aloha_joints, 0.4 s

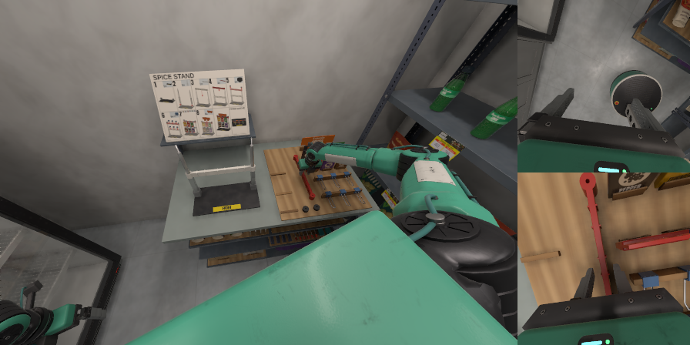R joints 48 62 -76 76 69 -52 36, 591 -547 915, 21 -6 -98, -29 -96 0, 36. L joints 62 86 -102 123 63 -59 46, 343 438 988, 0 0 -100, 0 -100 0, 110. Torso joints 865. Base. Head -26 49. Camera 124 -34 1653, 59 -29 -75, -43 -90 0
[1.079, 1.498, -1.788, 2.155, 1.098, -1.021, 0.799, 1.00, 0.838, 1.088, -1.324, 1.323, 1.196, -0.910, 0.624, 0.33, 0.865, 0.000, 0.000, 0.000, -0.447, 0.850]

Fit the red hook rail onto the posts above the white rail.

[1.079, 1.498, -1.788, 2.156, 1.097, -1.021, 0.799, 1.00, 0.813, 1.029, -1.322, 1.222, 1.203, -0.866, 0.582, 0.33, 0.865, 0.000, 0.000, 0.000, -0.445, 0.852]
